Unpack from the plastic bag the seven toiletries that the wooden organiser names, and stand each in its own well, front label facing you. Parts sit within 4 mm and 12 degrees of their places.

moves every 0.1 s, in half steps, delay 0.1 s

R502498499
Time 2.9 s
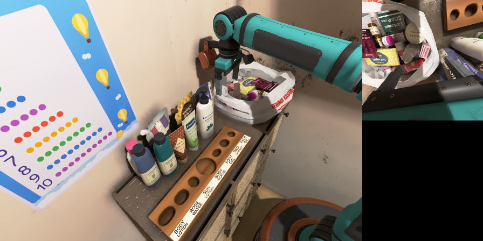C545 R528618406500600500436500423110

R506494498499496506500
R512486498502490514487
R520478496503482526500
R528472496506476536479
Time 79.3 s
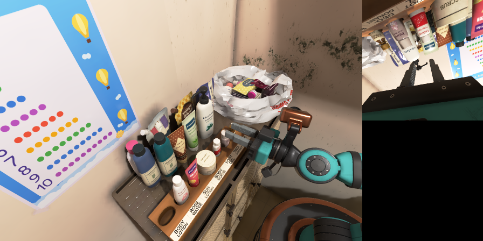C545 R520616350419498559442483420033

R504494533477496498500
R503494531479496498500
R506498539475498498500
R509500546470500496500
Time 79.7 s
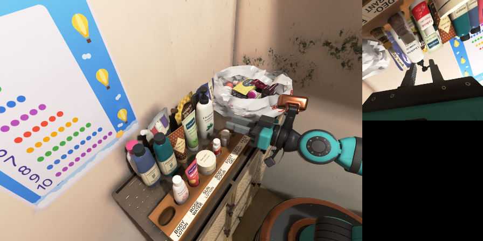C545 R521615356417507555445471421033

R511500552466500493500
R511502556463502490496
R515504572451506486500
R519506592438510480495
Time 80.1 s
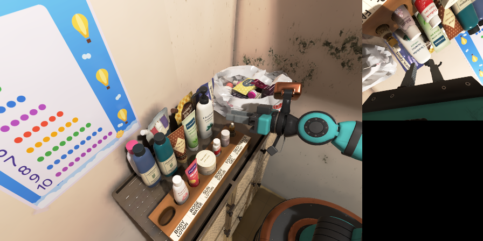C545 R522614364417520552445458428031

R524510607427516474500
R529512613425522470500
R531514610424526466500
R532512601426530465495
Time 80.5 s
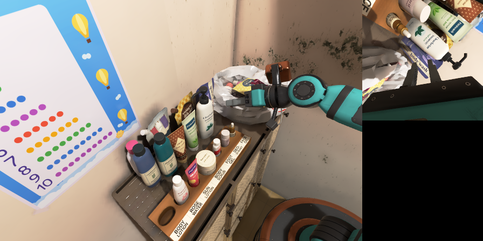C545 R526616380425550543434442452026

R530510592429532461500
R529508581433534459500
R527506573436536456500
R526502565439540454500
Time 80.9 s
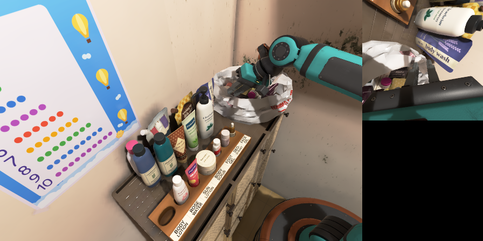C545 R531618397445579527417446491021

R525500559443542452500
R524498555448544449500
R523506556456544448500
R523518556463540452500
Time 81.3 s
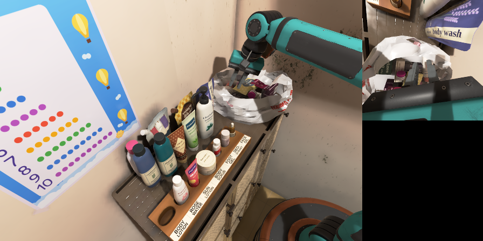C545 R535619408474596506408473528021

R516552546474528465500
R509586529487514482505
R497602514
R488598512500500498520
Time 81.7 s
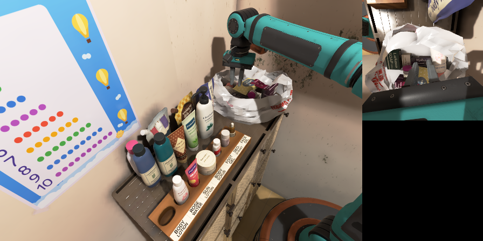C545 R539626417496600491412500547026

R476572518
R466542526500500500516
R460518528
R458506527500500500504
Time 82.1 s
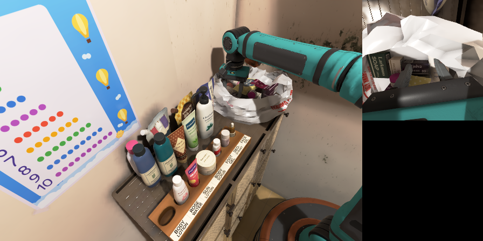C545 R535640420496600491412501548062

R460506519
R462506507
R474506499
R486500498
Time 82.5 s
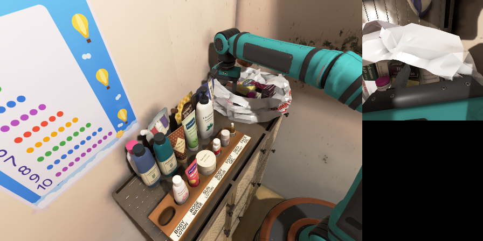C545 R528642424497600491412502548066

hold
hold
hold
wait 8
R496512494
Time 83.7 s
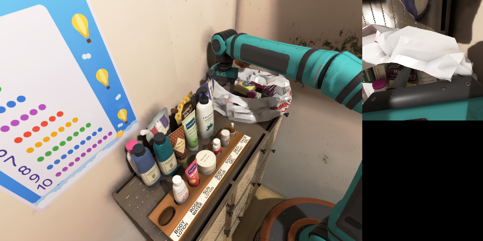C545 R526642424496600491412501548066

R492528490
R492538490
R496538492
R500526496
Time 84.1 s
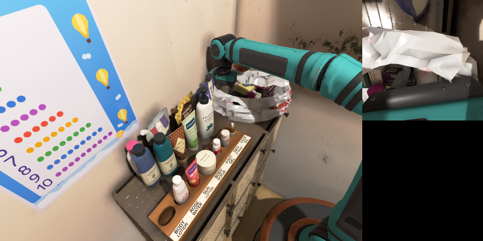C545 R525647423497600491412501548066

R502512498500500500460
R502502498500500500460
R500498498502500500460
R500498498502500500490
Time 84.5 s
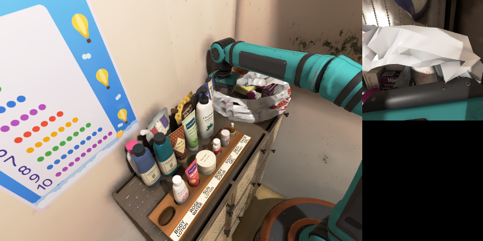C545 R525650423497600491412501548055

R500494498500500500490
R502478500500500500490
R506456502
R514436504
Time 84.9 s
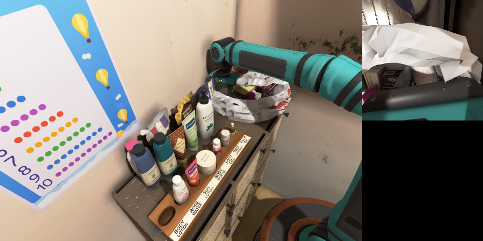C545 R525648423496600491412501548055

R524424504
R536422502504506498500
R548424496506514494500
R558434485514532488500
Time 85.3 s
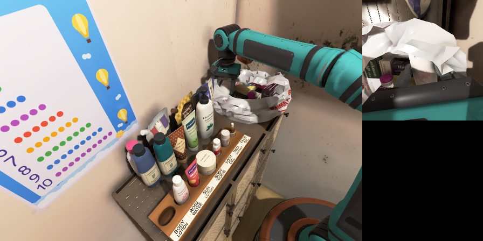C545 R530637424497600492413501549055

R562442474522548480500
R562448467529558476500
R559446466532558473500
R554434469535540467500
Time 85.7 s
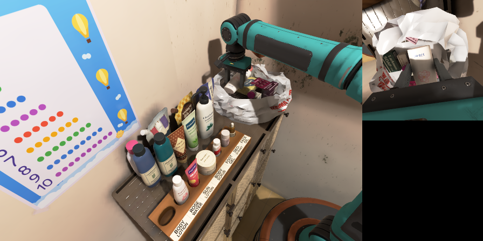C545 R540627420507600504430502571055

R549422473534520461500
R540424479527506462500
R529438486522502470500
R516460492
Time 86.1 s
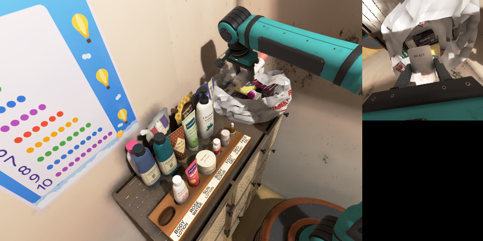C545 R548615416529594520440501580055

R507480496507500492500
hold
hold
hold
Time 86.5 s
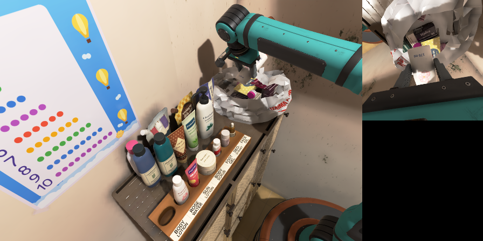C545 R549612416534591524441501580055

R501490478501490506500
R499484459503478512500
R495474430508462523500
R490468412510452531500
R484464400514442538500
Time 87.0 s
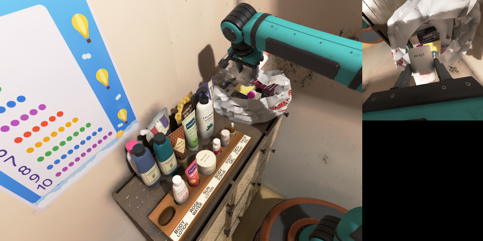C545 R549610410525593528432496573055

R479462396517438540500
R474464396523436540500
R471464398526436541500
R466464399530438539500
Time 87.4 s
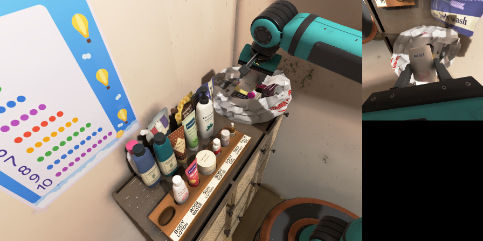C545 R546605393493591540414474545055

R463462401534438539500
R460462400537440540500
R459462400539442540500
R457462399541444541500
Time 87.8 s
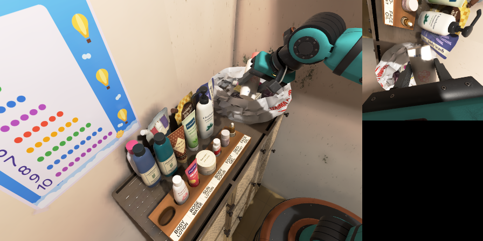C545 R539599377457578546414450505055

R454462398546448541500
R448462396546450542500
R442462392550452544500
R436462386549454546500
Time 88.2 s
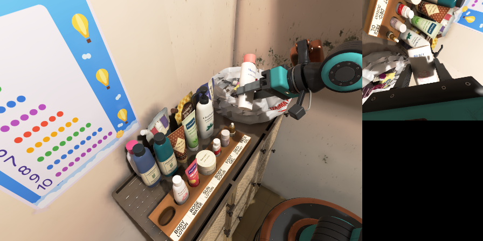C545 R531593359427552545432436465055

R433462380548456546500
R430466382543462543500
R430470384537466540500
R430478390532474534500
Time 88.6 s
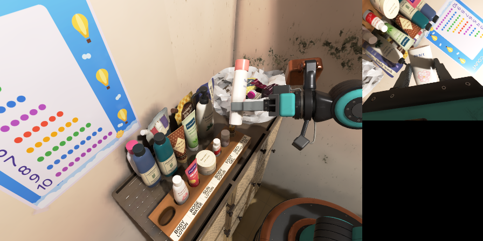C545 R520587340408519534462437432055

R432486398527480530500
R433492404525486525500
R432498408522492522500
R432504411521500516500
